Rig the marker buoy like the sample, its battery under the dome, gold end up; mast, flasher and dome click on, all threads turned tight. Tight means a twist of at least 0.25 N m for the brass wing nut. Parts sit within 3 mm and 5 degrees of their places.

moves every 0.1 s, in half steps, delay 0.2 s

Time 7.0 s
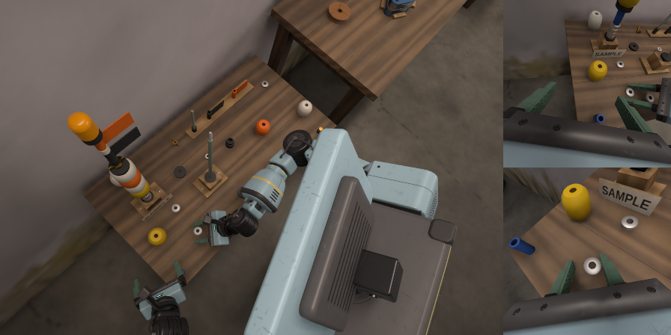C570 R483768278430571491488500599047e568721343 L458740246468571563589500545110e484689136

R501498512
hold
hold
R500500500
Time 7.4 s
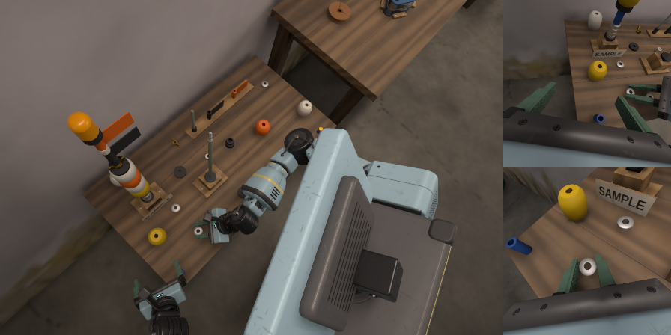C570 R484768280430571491488500599030e569721344 L459740246468571563589500545110e484689136

hold
R500500500500500500490
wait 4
R500474502
R502446506
R509422519
R516410529
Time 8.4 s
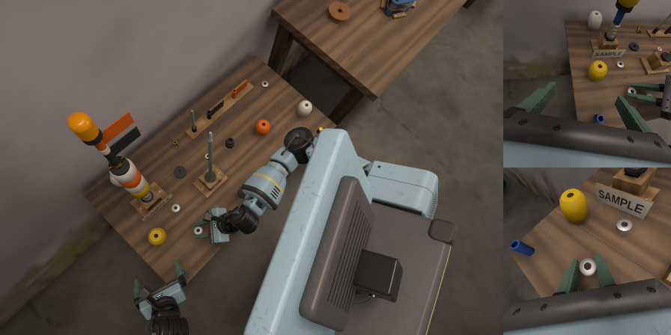C570 R483764280430571491488500599029e569720345 L458740246468571563589500545110e484689136

R517402539
R519402541
R519402543
R519402543
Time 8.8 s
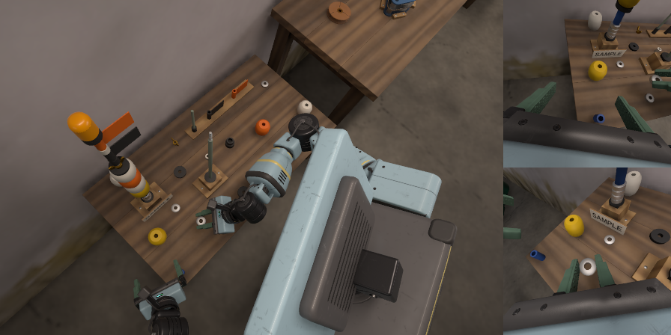C570 R487745287430571491488500599029e570711353 L459740246468571563589500545110e484689136

R519404543
R519404541
R519404543
R519404543
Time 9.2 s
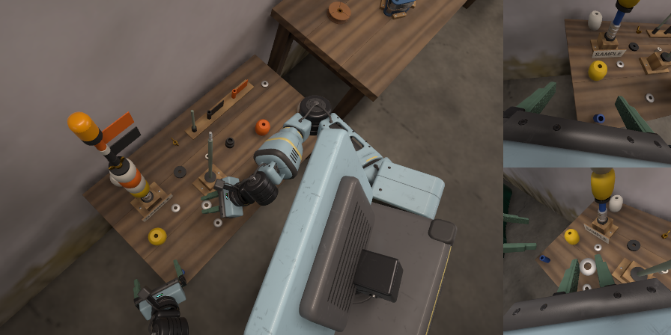C570 R491724296430571491488500599029e573698361 L458740246468571563589500545110e484689136

R519404543500500498500
R519402541
R519402541
R519404543
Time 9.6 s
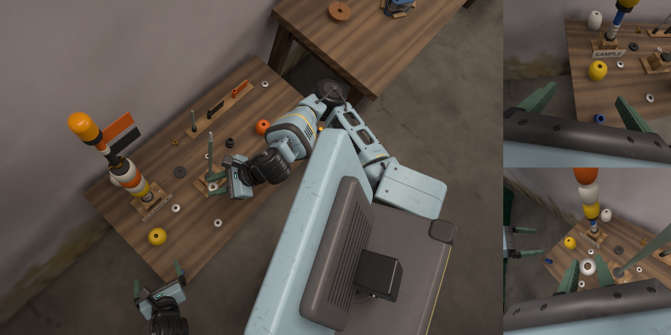C570 R495703305430571491488501599029e579685368 L459740246468571563589500545110e484689136

R517404545
R517402543502502500500
R519402541
R519404543
